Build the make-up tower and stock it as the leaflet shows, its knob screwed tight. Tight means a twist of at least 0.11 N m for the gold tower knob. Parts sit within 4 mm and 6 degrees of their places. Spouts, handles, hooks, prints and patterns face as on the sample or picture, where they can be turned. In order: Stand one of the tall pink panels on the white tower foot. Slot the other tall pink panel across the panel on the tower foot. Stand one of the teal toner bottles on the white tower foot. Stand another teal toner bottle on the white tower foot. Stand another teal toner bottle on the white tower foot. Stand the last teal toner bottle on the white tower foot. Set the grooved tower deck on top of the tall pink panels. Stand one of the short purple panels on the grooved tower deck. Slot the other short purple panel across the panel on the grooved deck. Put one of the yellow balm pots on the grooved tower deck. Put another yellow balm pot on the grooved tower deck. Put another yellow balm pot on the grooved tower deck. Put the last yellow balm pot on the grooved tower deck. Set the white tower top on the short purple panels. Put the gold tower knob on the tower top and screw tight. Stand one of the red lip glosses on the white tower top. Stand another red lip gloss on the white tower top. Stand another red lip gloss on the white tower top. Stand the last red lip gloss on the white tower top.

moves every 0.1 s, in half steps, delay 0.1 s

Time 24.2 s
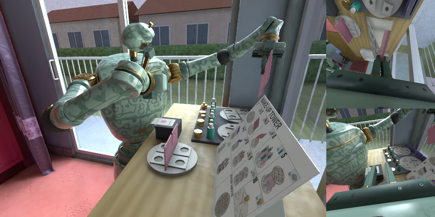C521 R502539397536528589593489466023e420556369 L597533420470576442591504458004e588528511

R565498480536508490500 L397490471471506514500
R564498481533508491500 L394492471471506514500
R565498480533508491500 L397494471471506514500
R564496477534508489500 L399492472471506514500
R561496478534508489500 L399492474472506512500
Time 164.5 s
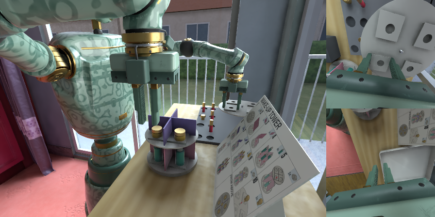C521 R494538324499600501597501476017e422490328 L575572432499600498590500457050e533512491

L469402494e490436513
L460406493501496498500e488432514
L445416491e486438517
L431428488500496500500e485442514
L415450483e485450514
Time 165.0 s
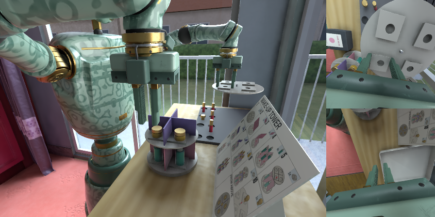C521 R494538324499600501597501476017e422490328 L561546430500600499592500461050e530492496

L404478482500496500500e487460511
L401502480e488468509
L402520478499496502500
L404526470
L406530462500496500500
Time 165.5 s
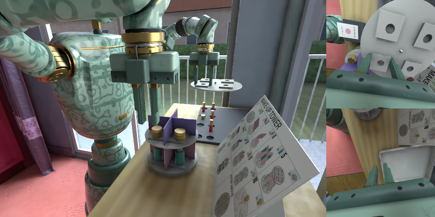C521 R494538324499600501597501476017e422490328 L535547424499600499593500464050e528486497

L409532454
L414530448500496500500
L418530446500496500500
L420530442500496500500
L422530439e469498425
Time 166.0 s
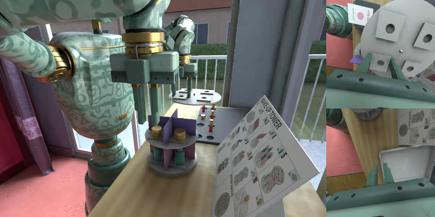C521 R494538324499600501597501476017e422490328 L512556410499600500595501468050e523485480

L423530437500496500500e466500427
L426528439e464504431
L432526445498498499500e462506434
L448520458498498499500
L467512474
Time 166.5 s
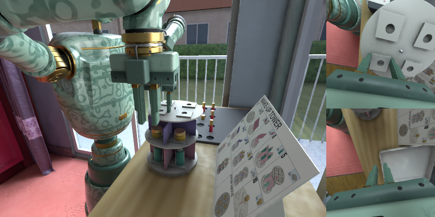C521 R494538324499600501597501476017e422490328 L494563396499600501596501470050e515487464

L486506488
L497502498
hold
hold
hold
L500500500501498498500
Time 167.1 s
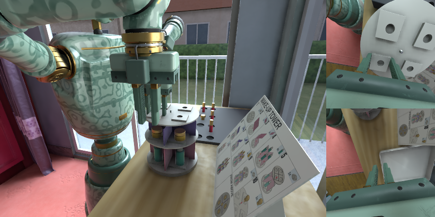C521 R494538324499600501597501476017e422490328 L492564393499600500596501471050e513488460

L500502500
L500504500
L499506502
hold
hold
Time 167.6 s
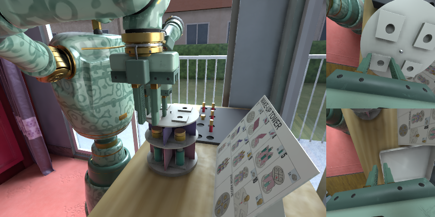C521 R494538324499600501597501476017e422490328 L492565393499600500596501472050e513489459

hold
hold
L500502500
L500504500
hold
L499502502
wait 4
L499502502
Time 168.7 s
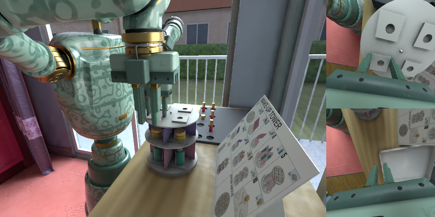C521 R494538324499600501597501476017e422490328 L492565393499600500596501472050e513489459

L499504502
L499506502
L500508500
L500510500
L499510502
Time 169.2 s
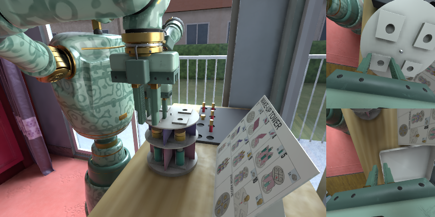C521 R494538324499600501597501476017e422490328 L492567393499600500596501472050e513490459

L499506502
hold
hold
L499504502500500500513
hold
hold
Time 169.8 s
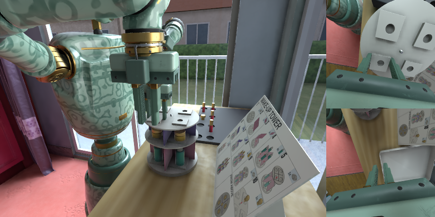C521 R494538324499600501597501476017e422490328 L492568393500600500596500472053e513490459

L500502500
L500500500
L499488502
L499472502
L501448505
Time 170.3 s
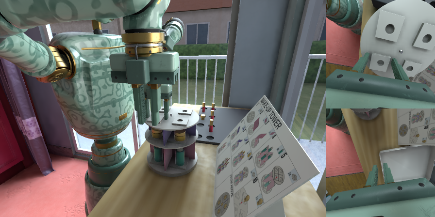C521 R494539324499600501597501476017e422490328 L492567393500600500596500472063e513490459

L508432514500502500480
L525436537
L541454558
L550488573
L554520579500502500500e538498578
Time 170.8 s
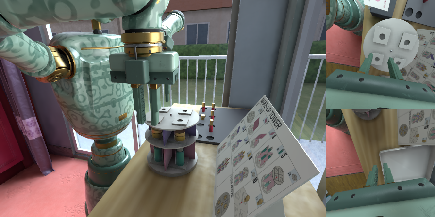C521 R493538324499600501597501476017e422490328 L498551403500600500596500471043e518481474

L555536580
L554538579
L554540579
L553542577
L553542577503502499500
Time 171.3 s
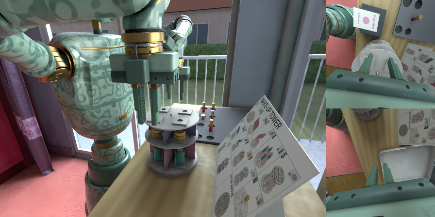C521 R494538324499600501597501476017e422490328 L514560425499600499595500470043e528487496

L555540578
L553540577
L552540578
L554542579500502500500
L553540577
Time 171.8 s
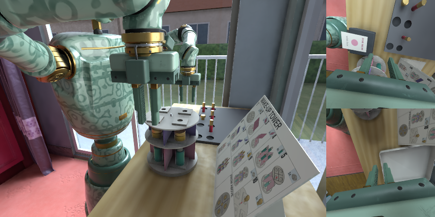C521 R494538324499600501597501476017e422490328 L528570444499600500595501469043e531495513

L553540577
L553540577e487526566
L555542578501502498500e485524558
L555542578
L551544576
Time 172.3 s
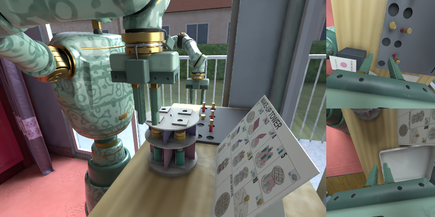C521 R494538324499600501597501476017e422490328 L543581465499600499595500467043e529504533

L547550571
L540564555
L528576539500502500500
L513564521
L503542506
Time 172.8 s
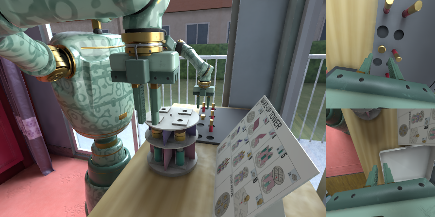C521 R494538324499600501597501476017e422490328 L556598482499600499594501466043e526516542

L500520500
hold
hold
L500510500
L500520500
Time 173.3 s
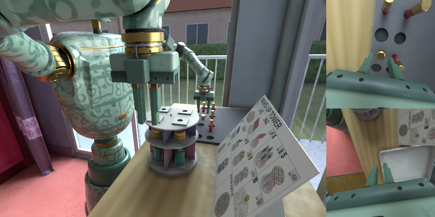C521 R494538324499600501597501476017e422490328 L556602482499600499594500466043e526517541

L498530499
L498536499499500497500
L500530500
L500522500
L498512499
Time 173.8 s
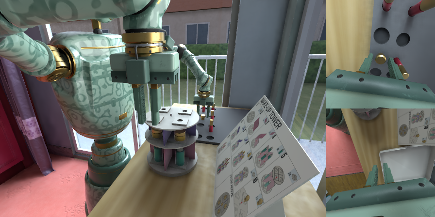C521 R494538324499600501597501476017e422490328 L556609482500600498594499466043e527520540

hold
L500502500
L500502500500500500482
hold
hold
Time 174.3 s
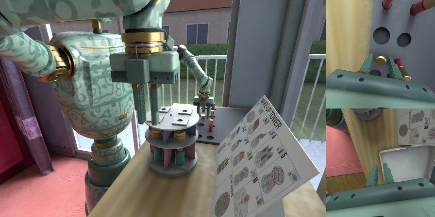C521 R494538324499600501597501476017e422490328 L556611482500600498594499466027e527521539

hold
L499498502500500500497
L499486502
L498472499
L495448493500496500500e497468510
L489428480500490500500e499458502
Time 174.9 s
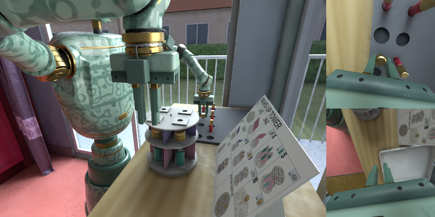C521 R494538324499600501597501476017e422490328 L556607482500600498594499466027e527519540

L474430457502486501500e505460487
L461440436500484500500e514460464
L455448426499482502500
L455448421499480502500
L453450422500482500500
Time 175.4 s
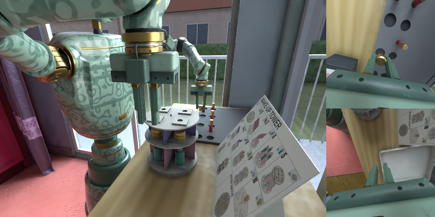C521 R494538324499600501597501476017e422490328 L548589469500600499598499479027e529509535

L453450422500482500500
L453450422499482502500
L454450423499482502500
L454450423500482500500
L454448423500480500500e490446425
